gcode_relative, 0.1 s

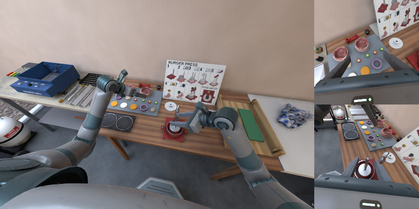R 482 -21 145, 31 66 -68, 90 -43 0, 60. L 640 261 153, 63 -23 -74, -34 -94 0, 128. Base. Camera 131 16 665, 64 13 -76, 20 -98 0

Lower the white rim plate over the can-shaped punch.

T1 G91 G1 X-0.5 Y-2.0 Z0.1
T2 G91 G1 X0.6 Y-1.9 Z-0.2 A0.0 B0.0 C0.0 S88.0
